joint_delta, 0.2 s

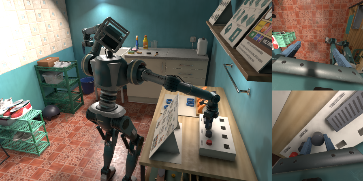R joints 80 117 -108 71 -76 67 -122, 89 -734 97, -1 1 -100, 95 -30 -1, 40. L joints 147 -10 110 101 35 79 106, 314 474 412, 0 0 -100, 0 -100 0, 110. Torso joints 392. Base. Camera -1070 -838 870, 79 45 -43, 49 -87 -3

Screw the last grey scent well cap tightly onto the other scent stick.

R504494484494506488503490 L500499500500500500500500 B500500500
